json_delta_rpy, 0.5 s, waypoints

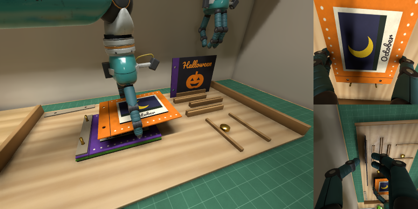R 622 -373 207, -1 0 -100, -100 -2 1, 26, tips 0 -22 145, 12 21 146, -12 21 146. L 486 -56 59, 1 -5 -100, -100 -3 -1, 126, tips 0 84 140, 12 -85 140, -12 -85 140. Base. Head -19 30. Camera 193 -29 246, 82 -28 -50, -32 -95 0

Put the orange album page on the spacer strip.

{"right": {"position": {"x": 0.0, "y": 0.8, "z": -0.5}, "rotation": {"roll": 0.0, "pitch": 0.0, "yaw": -0.1}, "grip": 0.21, "thumb": {"thumb_x": 0.0, "thumb_y": 0.1, "thumb_z": 0.0}, "index": {"index_x": 0.0, "index_y": 0.6, "index_z": 0.1}, "middle": {"middle_x": 0.0, "middle_y": -0.6, "middle_z": 0.2}}, "left": {"position": {"x": 0.2, "y": 22.4, "z": -1.3}, "rotation": {"roll": -0.1, "pitch": 0.0, "yaw": 0.0}, "thumb": {"thumb_x": 0.0, "thumb_y": -23.3, "thumb_z": 8.5}, "index": {"index_x": 0.0, "index_y": 20.4, "index_z": 7.8}, "middle": {"middle_x": 0.0, "middle_y": 19.2, "middle_z": 7.6}}, "base": {"forward": 0.1, "left": 0.0, "turn_left": 0.0}}
